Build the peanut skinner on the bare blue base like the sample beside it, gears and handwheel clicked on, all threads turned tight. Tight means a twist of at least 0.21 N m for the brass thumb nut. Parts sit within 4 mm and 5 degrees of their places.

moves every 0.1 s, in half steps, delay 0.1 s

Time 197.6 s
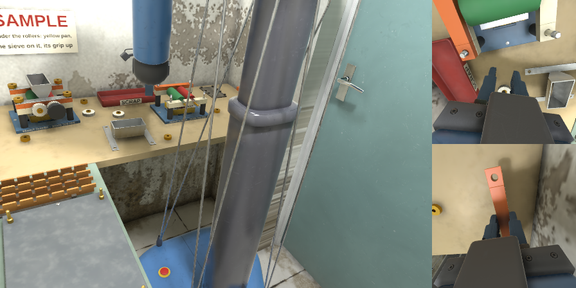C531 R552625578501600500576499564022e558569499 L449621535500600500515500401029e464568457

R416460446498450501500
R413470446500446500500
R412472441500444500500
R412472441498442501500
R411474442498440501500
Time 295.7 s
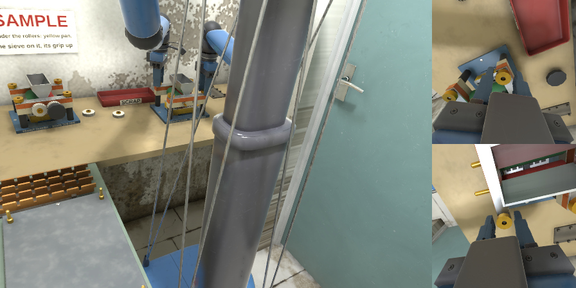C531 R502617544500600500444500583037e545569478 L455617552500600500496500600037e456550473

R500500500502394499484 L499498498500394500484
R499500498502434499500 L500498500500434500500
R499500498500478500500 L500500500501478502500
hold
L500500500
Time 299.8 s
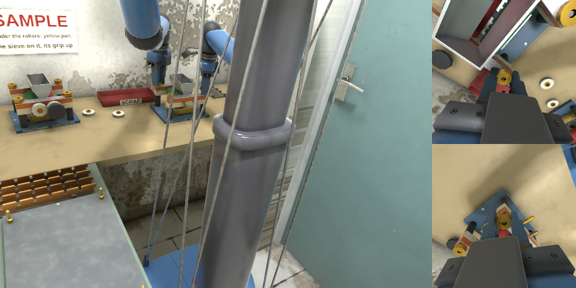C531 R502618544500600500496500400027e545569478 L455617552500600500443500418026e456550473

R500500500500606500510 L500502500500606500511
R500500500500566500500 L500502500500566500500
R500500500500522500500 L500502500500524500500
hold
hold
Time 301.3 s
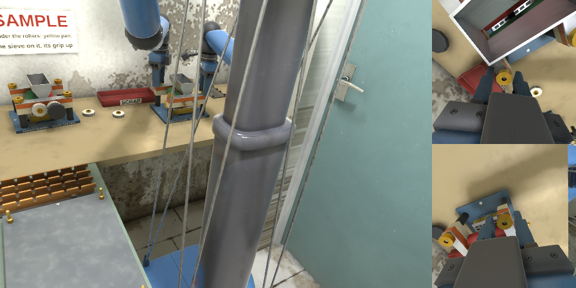C531 R502618544500600500545500411037e545569478 L455618552500600500490500400037e456550473

R500500500500386500500 L502498499500386500500
R500500500500388500500 L500498500498388501500
R500500500500386500500 L500500500498388501500
R500500500500386500500 L501500502500386500500
R500500500500386500500 L500500500500386500500
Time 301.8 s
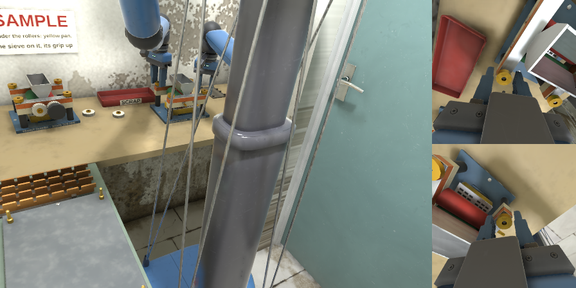C531 R502618544500600500600500499037e546569478 L455618552500600500584500445037e456550473

R500498500500388500500 L499498498500388500500
R500498500500386500500 L499500498500386500500
R500500500502386499500 L500500500500386500500
R502500499502386499500 L500498500500386500500
R502500499500386500500 L502500499500386500500
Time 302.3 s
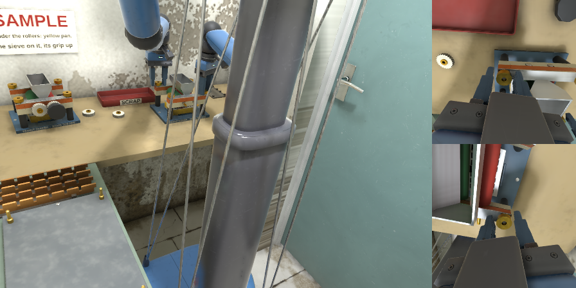C531 R502618545500600500547500588037e545569478 L455618552500600500587500549037e456550473

R500500500500388500500 L502500499500386500500
R500500500500388500500 L500500500500388500500
R500498500500386500500 L500500500500388500500
R500498500500386500500 L500498500500386500500
R499500498500388500500 L500498500500386500500
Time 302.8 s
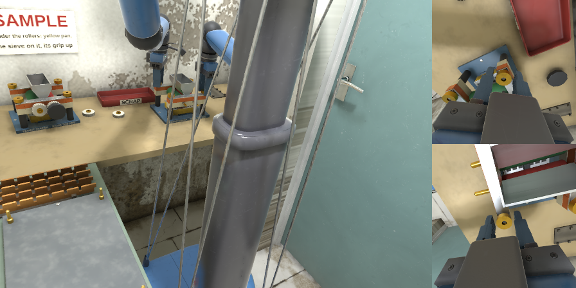C531 R502618545500600500443500582037e545569478 L455618552500600500497500600037e456550473

R499500498500396500482 L500500500500396500481
R500500500500434500500 L500500500500436500500
L500500500500478500500
hold
R500498500
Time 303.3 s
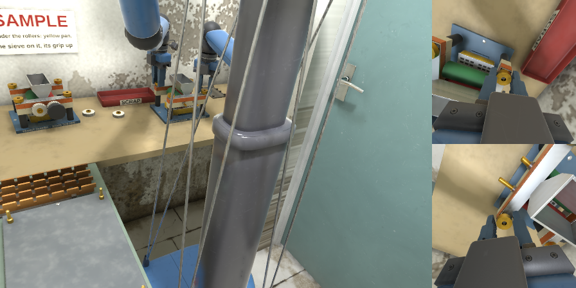C531 R502618544500600499403500524028e545569478 L455618552501600500431501572026e456550473

hold
hold
R500498500500500500490 L500500500501500502490
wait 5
R500498500500544500500 L500500500500544500500
R500498500502588499500 L500500500500588500500
R500498500502602499500 L500500500500600500500
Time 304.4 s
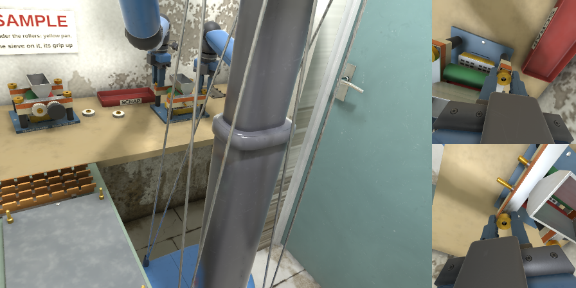C531 R502618544500600499407500537027e545569478 L455618552500600500441500581026e456550473

R500498500500602500500 L500500500500602500500
R500498500500602500500 L500500500500602500500
R500498500500604500500 L500500500500602500500
R500498500500604500500 L500500500500602500500
R500498500500602500500 L500500500500602500500
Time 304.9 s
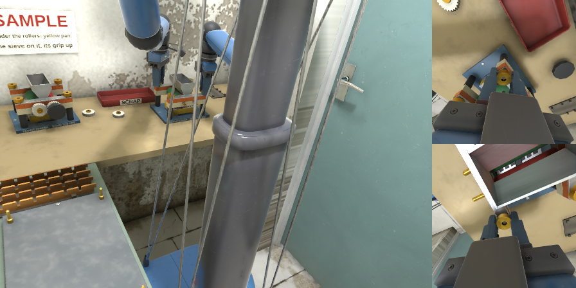C531 R502618544500600500480500598027e545569478 L455618552500600500534500594026e456550473

R500498500500602500500 L500500500500602500500
R500498500500602500500 L500500500500602500500
R500498500500604500500 L500500500500602500500
R500498500500604500500 L500500500500602500500
R500498500500602500500 L500500500500600500500
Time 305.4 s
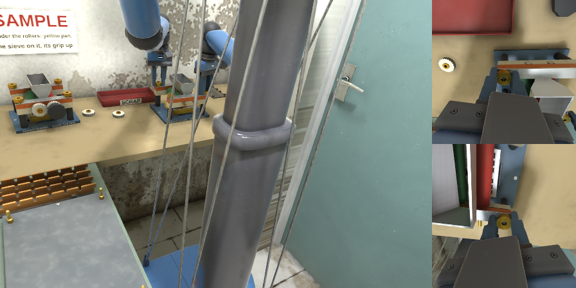C531 R502618544500600500571500571027e545569478 L455618552500600500597500524026e456550473

R500498500500602500500 L500500500500602500500
R500498500500604500500 L500500500500602500500
R500498500500604500500 L500500500500602500500
R500498500500602500500 L500500500499602498500
R500498500500602500500 L500500500499602498500
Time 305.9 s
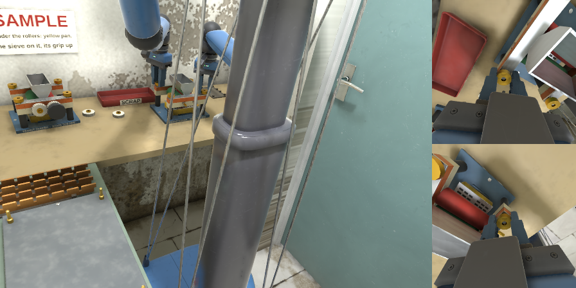C531 R502618544500600500598500479027e545569478 L455618552500600500574500432026e456550473

R500500500500604500500 L500500500500602500500
R500500500500600500500 L500500500500598500500
R500498500500586500500 L500500500500586500500
R500498500500572500500 L500500500500572500500
R500498500500566500500 L500500500500566500500
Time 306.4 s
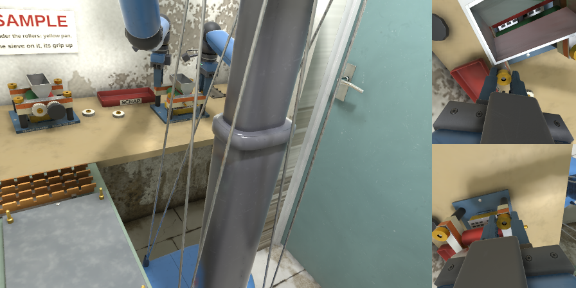C531 R502618544500600500542500409027e545569478 L455618552500600500490500400026e456550473

R500498500500566500500 L500500500500564500500
R500498500500564500500 L500500500500564500500
R500498500500560500500 L500500500500562500500
R500498500500540500500 L500500500500542500500
hold
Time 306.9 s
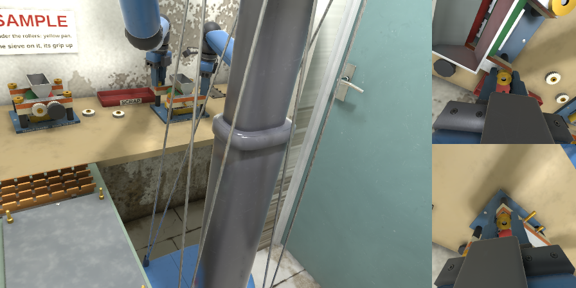C531 R502618544500600500483500402027e545569478 L455618552500600500436500423027e456550473

hold
L500500500500530500500
L500500500500552500500
L500500500500536500500
L502500499500512500500
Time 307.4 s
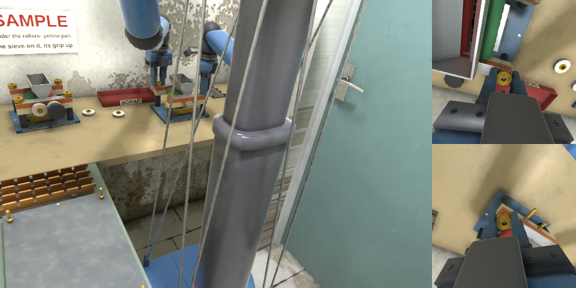C531 R502618544500600500477500403027e545569478 L455618552500600500418500442027e456550473

hold
hold
R500500500500502500514 L502500499500500500514
hold
hold
hold
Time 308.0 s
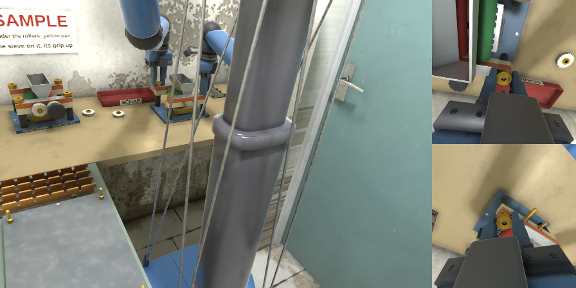C531 R502618545500600500477500403036e545569478 L455618552500600500415500447032e456550473

L500498500
R502498499
hold
hold
hold
L495478496500490500500
